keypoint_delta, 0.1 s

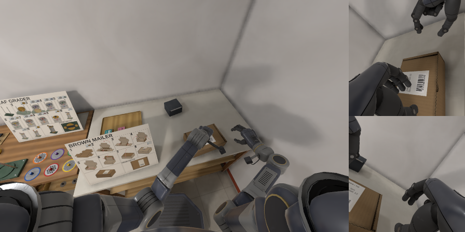R 365 612 359, -18 81 56, -16 -59 79, 45, tips 15 17 125, 24 77 126, 6 77 126, -10 40 66, -22 39 60. L 181 618 327, 4 100 7, -58 8 -81, 36, tips 15 -21 124, 21 -73 125, 4 -73 125, -13 -73 121, -28 -75 109. Base. Camera 760, 0 77 64, 100 0 0

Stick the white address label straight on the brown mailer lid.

R500500500499498504501503497t500500500i500500500m500500500r500500500l500500500 L453483470511501513498496510t500500500i500500500m500500500r500499500l500500500 B500500500
